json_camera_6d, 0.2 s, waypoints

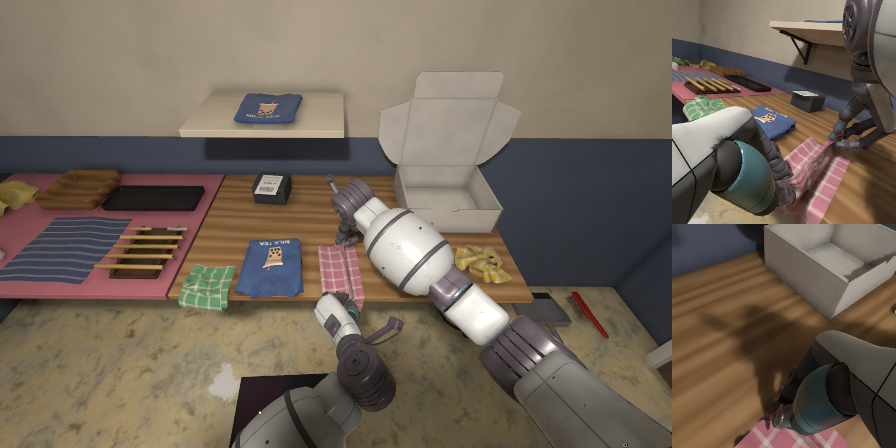R 22 46 931, -46 57 68, 79 -8 60, 0, tips 21 49 155, 30 62 155, 6 63 156. L 26 199 764, 27 4 96, 84 49 -25, 0, tips 21 -49 154, 30 -64 155, 6 -59 154. Base. Head 0 43. Camera 1503, 0 -73 -68
{"right": {"position": [0.022, 0.046, 0.931], "rotation": [-0.400, -0.819, 0.410, 0.792, -0.085, 0.604], "gripper": 0.000, "thumb": [0.021, 0.049, 0.155], "index": [0.030, 0.062, 0.155], "middle": [0.006, 0.063, 0.156]}, "left": {"position": [0.026, 0.199, 0.764], "rotation": [0.479, -0.872, -0.100, 0.835, 0.488, -0.254], "gripper": 0.000, "thumb": [0.021, -0.049, 0.154], "index": [0.030, -0.064, 0.155], "middle": [0.006, -0.059, 0.154]}, "base": [0.000, 0.000, 0.000], "head": [-0.001, 0.752]}

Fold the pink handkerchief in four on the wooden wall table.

{"right": {"position": [0.033, 0.058, 0.943], "rotation": [-0.378, -0.839, 0.391, 0.767, -0.048, 0.639], "gripper": 0.000, "thumb": [0.023, 0.069, 0.148], "index": [0.030, 0.054, 0.151], "middle": [0.006, 0.056, 0.153]}, "left": {"position": [0.038, 0.211, 0.776], "rotation": [0.503, -0.860, -0.089, 0.828, 0.508, -0.235], "gripper": 0.000, "thumb": [0.023, -0.066, 0.148], "index": [0.029, -0.051, 0.150], "middle": [0.007, -0.055, 0.152]}, "base": [0.000, 0.000, 0.000], "head": [-0.003, 0.752]}
